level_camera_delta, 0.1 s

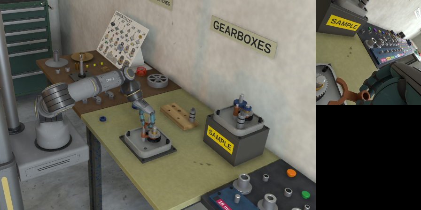R 4 796 1187, 0 100 -1, 83 0 -55, 12, tips 12 26 104, 20 50 105, 4 51 105. Base. Camera 947, 3 51 86, 100 -6 0

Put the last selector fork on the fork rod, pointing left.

R492488540500519500488t502517494i499491497m501493497 B500500500
